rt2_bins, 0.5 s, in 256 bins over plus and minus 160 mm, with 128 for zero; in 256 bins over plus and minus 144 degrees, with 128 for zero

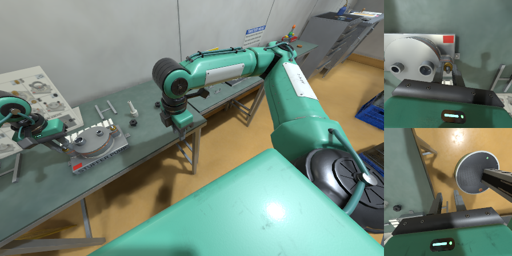R 387 -127 161, 0 0 -100, -99 -15 0, 30. L 583 273 93, 1 1 -100, 2 100 1, 22. Base. Camera 122 -36 523, 56 -31 -77, -48 -88 0

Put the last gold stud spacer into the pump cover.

0 131 128 127 128 128 129 186 128 128 132 128 128 128 170 128 128 128
